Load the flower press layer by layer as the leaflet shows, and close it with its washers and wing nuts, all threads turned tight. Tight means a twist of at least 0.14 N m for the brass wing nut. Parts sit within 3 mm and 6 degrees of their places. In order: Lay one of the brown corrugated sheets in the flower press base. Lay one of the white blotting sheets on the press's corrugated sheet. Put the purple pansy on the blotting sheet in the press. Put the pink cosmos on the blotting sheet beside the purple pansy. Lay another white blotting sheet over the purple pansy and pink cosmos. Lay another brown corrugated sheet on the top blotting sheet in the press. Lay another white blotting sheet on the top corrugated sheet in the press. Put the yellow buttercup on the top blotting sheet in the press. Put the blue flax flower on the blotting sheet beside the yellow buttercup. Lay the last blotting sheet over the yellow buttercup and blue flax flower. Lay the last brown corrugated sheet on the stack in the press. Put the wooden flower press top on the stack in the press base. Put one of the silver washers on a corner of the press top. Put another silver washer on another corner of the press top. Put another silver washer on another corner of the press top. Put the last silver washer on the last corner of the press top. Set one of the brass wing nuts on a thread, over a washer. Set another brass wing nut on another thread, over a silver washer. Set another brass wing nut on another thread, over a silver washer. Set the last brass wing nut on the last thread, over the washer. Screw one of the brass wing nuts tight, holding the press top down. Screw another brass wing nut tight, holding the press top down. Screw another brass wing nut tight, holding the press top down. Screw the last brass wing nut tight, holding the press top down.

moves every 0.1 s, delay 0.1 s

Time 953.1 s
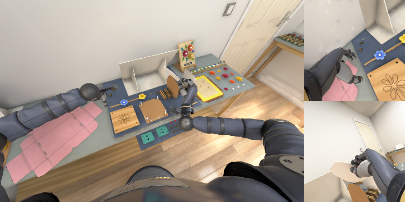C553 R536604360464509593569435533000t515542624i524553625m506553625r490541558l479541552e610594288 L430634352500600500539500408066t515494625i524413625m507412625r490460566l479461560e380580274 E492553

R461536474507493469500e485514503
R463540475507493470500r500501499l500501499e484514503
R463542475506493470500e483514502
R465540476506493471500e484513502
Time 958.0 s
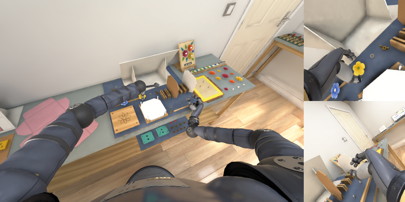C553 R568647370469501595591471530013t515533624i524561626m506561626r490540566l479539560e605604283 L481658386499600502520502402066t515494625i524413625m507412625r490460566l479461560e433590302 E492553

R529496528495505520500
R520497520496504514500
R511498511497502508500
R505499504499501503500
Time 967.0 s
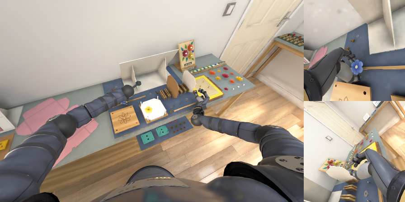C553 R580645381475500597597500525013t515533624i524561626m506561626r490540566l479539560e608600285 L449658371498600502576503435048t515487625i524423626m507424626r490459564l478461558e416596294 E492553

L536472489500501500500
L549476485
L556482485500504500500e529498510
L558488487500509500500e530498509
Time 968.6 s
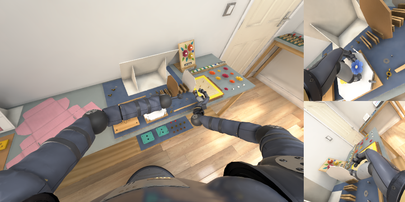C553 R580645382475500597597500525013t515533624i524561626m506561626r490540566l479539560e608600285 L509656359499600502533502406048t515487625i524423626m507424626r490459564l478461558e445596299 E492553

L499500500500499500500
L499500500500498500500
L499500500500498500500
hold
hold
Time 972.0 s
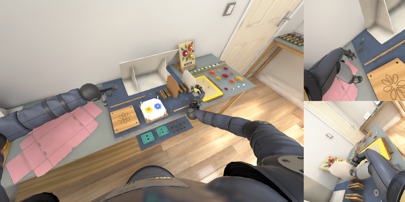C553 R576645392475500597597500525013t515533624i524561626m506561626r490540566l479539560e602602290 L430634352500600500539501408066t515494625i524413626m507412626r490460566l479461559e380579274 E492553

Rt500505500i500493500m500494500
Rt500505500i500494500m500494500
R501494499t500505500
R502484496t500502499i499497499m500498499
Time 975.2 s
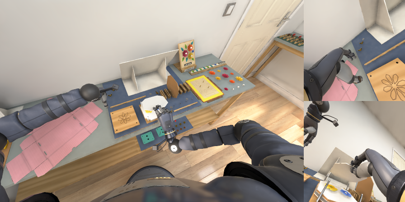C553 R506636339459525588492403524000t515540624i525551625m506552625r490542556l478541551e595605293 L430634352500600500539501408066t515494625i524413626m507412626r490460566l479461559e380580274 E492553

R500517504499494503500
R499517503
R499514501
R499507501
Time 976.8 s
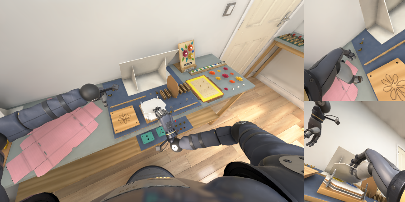C553 R506644340453525585494403525009t515534624i525557626m506558625r490542557l478541552e593607292 L430634352500600500539501408066t515494625i524413626m507412626r490460566l479461559e380580274 E492553

Rl500499503
Rr500500504l500500503
R500501500l500500502
Rr500500502l501499503
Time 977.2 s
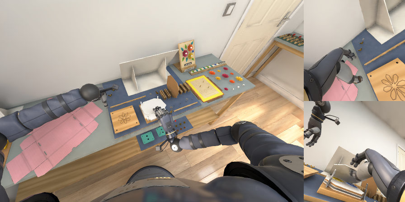C553 R506644340453525585494403525015t515531624i524561626m506561625r490541564l478540557e593607292 L430634352500600500539501408066t515494625i524413626m507412626r490460566l479461559e380580274 E492553

R500503500l500500501
R501506499l500500501
R502510496
R502514495
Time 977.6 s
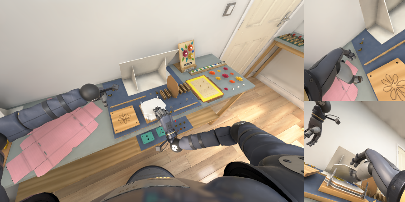C553 R506645340453525585494403525015t515531624i524561626m506561625r490541566l478539559e592608292 L430634352500600500539501408066t515494625i524413626m507412626r490460566l479461559e380580274 E492553

R502515494e494506498
R503513493e495505498
R505509489e499503496
R506504485500500501500
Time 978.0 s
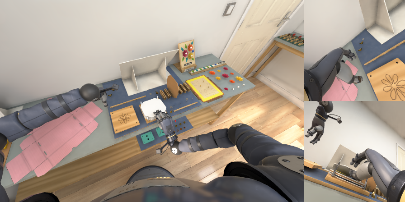C553 R507651338453524585494403525015t515531624i524561626m506561625r490541566l478539559e590610291 L430634352500600500539501408066t515494625i524413626m507412626r490460566l479461559e380580274 E492553

R509499485499501504500
R512494490498502509500t500501500
R514486501496505517500t500502500
R517480512494507524500
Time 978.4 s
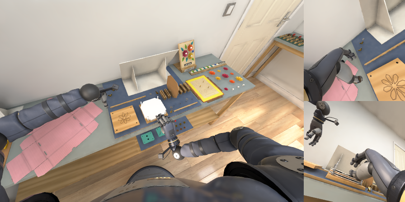C553 R511651332452523585501403526015t515531624i524561626m506561625r490541566l478539559e592611288 L430634352500600500539501408066t515494625i524413626m507412626r490460566l479461559e380580274 E492553

R523482522493508528500t500501500e504499499
R529487528492508529500e503498500
R532490531493508530500e504498499
R534493532493508530500e504498498
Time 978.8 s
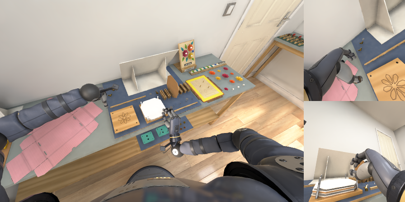C553 R520644341454513588540415534013t515533624i524561626m506561625r490541566l478539559e594611286 L430634352500600500539501408066t515494625i524413626m507412626r490460566l479461559e380580274 E492553

R534493533492509530500e505498499
R533493533492509530500e506496500
R532495532492508531500e506496500
R530498530492508530500e505497500
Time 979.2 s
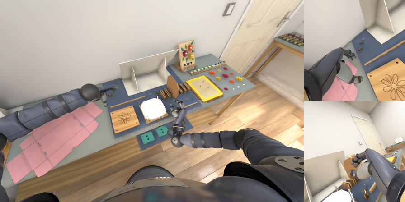C553 R535640355462504592576445534013t515533624i524561626m506561625r490541566l478539559e596609286 L430634352500600500539501408066t515494625i524413626m507412626r490460566l479461559e380580274 E492553

R525506526492509529500e500501499
R518513522493508528500e495504500
R507513525495506521500e488505505
R497509529496504513500e483504509
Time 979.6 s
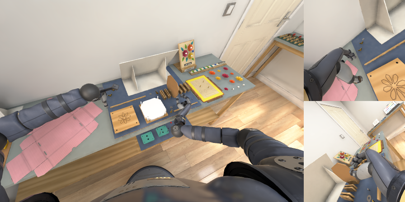C553 R546642367472500596595488528013t515533624i524561626m506561625r490541566l478539559e596609286 L430634352500600500539501408066t515494625i524413626m507412626r490460566l479461559e380580274 E492553

R493504526e483503511
R492501519 L500500500
R495500510500500500500
R499499504
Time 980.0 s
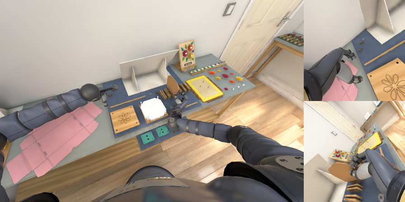C553 R544645377475500597597500525013t515533624i524561626m506561625r490541566l478539559e590611290 L430634352500600500539500408066t515494625i524413626m507412626r490460566l479461559e380580274 E492553

hold
hold
Rt500504500i500495500m500495500
Rt500505500i500494500
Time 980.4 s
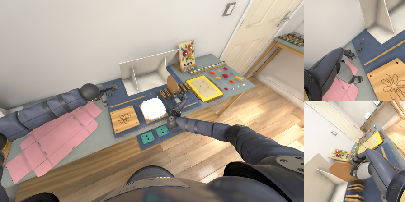C553 R544645378476500597597500524013t515533624i524561626m506560625r490541566l478539559e589611290 L430634352500600500539501408066t515494625i524413626m507412626r490460566l479461559e380580274 E492553

Rt500505500i499494500m500494500
Rt500504500i499494500m500494500
Rt500504500i500495500m500495500
Rt500504499i500497499m500499499
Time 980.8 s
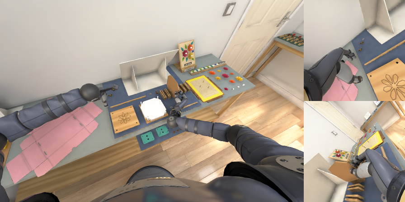C553 R544645378476500597597500524002t515537625i524554626m506554626r490541566l478539559e589611290 L430634352500600500539501408066t515494625i524413626m507412626r490460566l479461559e380580274 E492553

Rt501510496i499496497m500497497r500500498l501500498
Rt502515494i498495497m500495496r500500497
R500498499i498494497l501500497
R501490497i498492497m499493497r500500497
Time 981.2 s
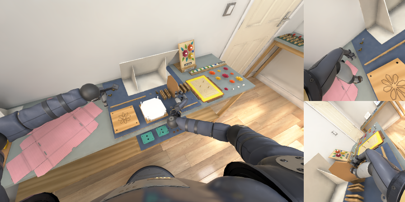C553 R544645378476500597597500524000t515539624i524554625m507554625r490541564l479539558e589611290 L430634352500600500539501408066t515494625i524413626m507412626r490460566l479461559e380580274 E492553

R503480494r500500497l501500498
R504466492r500500497l500500498e520487500
R503454490500500499500e523483502
R496448487501499494500t502514495r500500497l500500498e520483502
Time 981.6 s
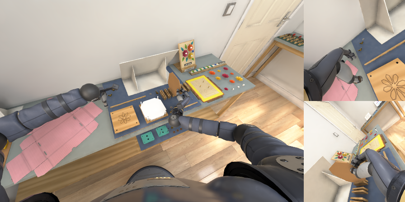C553 R545631375476500597597499524000t515539624i524553625m506553625r490540560l479539555e597606290 L430634352500600500539501408066t515494625i524413626m507412626r490460566l479461559e380580274 E492553

R487452482503497487500e513487503
R477471476505495478500r500501497l500501498e503494504
R470492472506494472500
R466502471507493469500
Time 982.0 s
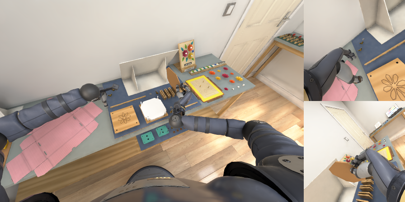C553 R538618367471503596593476529000t515539624i524553625m506553625r491541557l479540552e600602291 L430634352500600500539501408066t515494625i524413626m507412626r490460566l479461559e380580274 E492553

R465505471507493468500r499501499l500501499
R467507472507493468500e492502505
R470509474507493469500e493500506
R473512477507493469500e495500504
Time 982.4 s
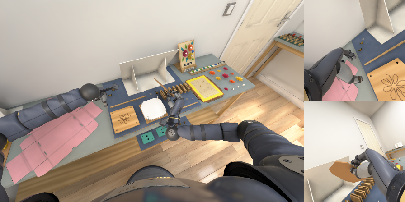C553 R524620354464509593568434533000t515539624i524553625m506553625r490542556l478541551e597604292 L430634352500600500539501408066t515494625i524413626m507412626r490460566l479461559e380580274 E492553

R475516479507493469500e497500503
R477519480507493469500e497499504
R478520482506493469500e498498504
R480519484505493471500e499497504
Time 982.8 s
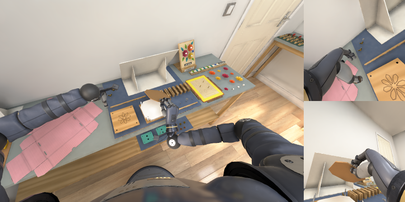C553 R512629344461519590521407529000t515539624i524553625m506553625r490542556l478541551e594604294 L430634352500600500539501408066t515494625i524413626m507412626r490460566l479461559e380580274 E492553

R483516486505494475500e499497504
R488512489504496481500e499498503
R492508493502497488500
R496504496501498494500
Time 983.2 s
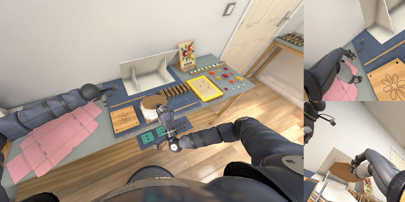C553 R506635340462525589493403524000t515539624i524553625m506553625r490542556l478541551e594604295 L430634352500600500539501408066t515494625i524413626m507412626r490460566l479461559e380580274 E492553

hold
hold
hold
R499508502
R498515504500501500500
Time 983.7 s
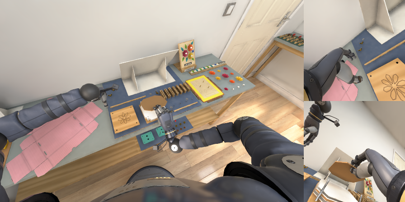C553 R506635339462525589489403523000t515539624i524553625m506553625r490542556l478541551e594603296 L430634352500600500539501408066t515494625i524413626m507412626r490460566l479461559e380580274 E492553

R498517504
R499515503
R499509501
hold
